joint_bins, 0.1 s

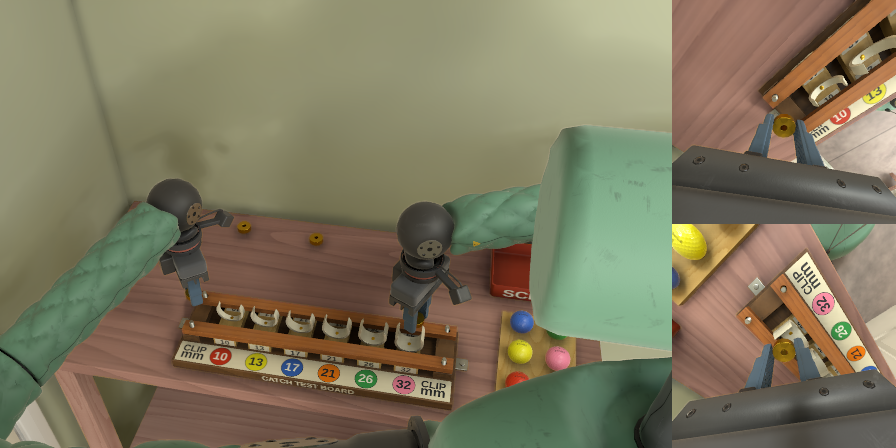R joints 79 26 -99 114 -106 82 -139, 613 47 102, 1 0 -100, -75 66 -1, 29. L joints 36 58 -41 106 64 -96 146, 714 440 91, 1 1 -100, -93 -37 -1, 29. Torso joints 811. Base. Camera -149 222 1022, 74 -4 -67, -6 -100 -1

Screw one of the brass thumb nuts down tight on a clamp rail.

128 132 125 135 126 127 115 46 123 131 130 133 129 130 135 46 128 128 128 128
